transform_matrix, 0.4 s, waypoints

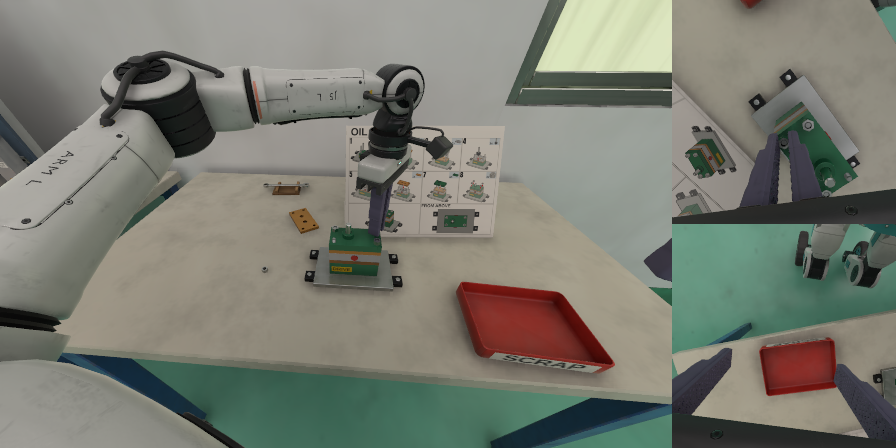R 400 -260 273, 0 1 -100, 0 100 1, 128. L 532 106 121, 0 0 -100, -99 17 0, 12. Base. Head 24 38. Camera 149 34 429, 72 32 -62, 40 -92 0
right matrix: -1.000 0.000 -0.005 0.400 0.000 1.000 0.009 -0.260 0.005 0.009 -1.000 0.273; gripper: 0.128
left matrix: -0.168 -0.986 -0.002 0.532 -0.986 0.168 0.000 0.106 0.000 0.002 -1.000 0.121; gripper: 0.012
base: 0.000 0.000 0.000
head: 0.414 0.668

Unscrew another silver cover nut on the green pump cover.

right matrix: -1.000 0.000 -0.004 0.400 0.000 1.000 0.008 -0.259 0.004 0.008 -1.000 0.273
left matrix: 0.689 -0.724 -0.001 0.531 -0.724 -0.689 -0.002 0.107 0.000 0.002 -1.000 0.121; gripper: 0.000
head: 0.412 0.667
